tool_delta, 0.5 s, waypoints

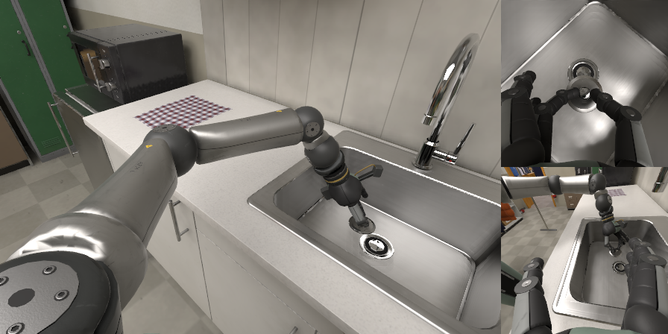R 405 286 253, -79 36 50, 54 4 84, 126, tips 0 -75 145, 23 74 147, 0 74 147, -23 74 147. L 290 525 507, 56 82 -8, -11 -2 -99, 15, tips 0 18 144, 23 -79 145, 0 -15 146, -23 -79 145. Camera 1374, 0 58 81, 100 0 0

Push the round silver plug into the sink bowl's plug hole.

R500500500 L514499552501500499486t500489496i500500500m500519492r500500500
